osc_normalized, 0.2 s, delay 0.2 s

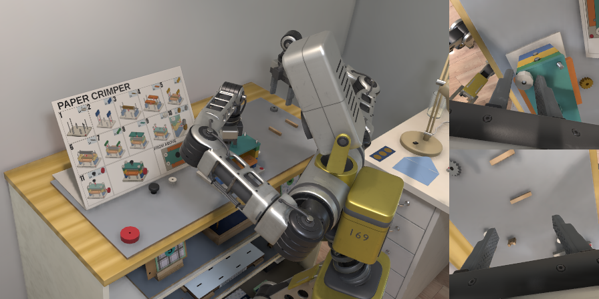R 359 -517 169, 0 1 -100, -86 51 0, 80. L 388 -124 132, 0 0 -100, 56 -83 0, 32. Base. Camera -97 1053 1016, 31 -77 -56, -89 -44 10

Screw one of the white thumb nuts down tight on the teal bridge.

[0.000, 0.000, 0.000, 0.000, 0.000, 0.000, -0.45, -0.003, 0.000, 0.000, 0.000, 0.000, 0.651, 0.41, 0.000, 0.000, 0.000]
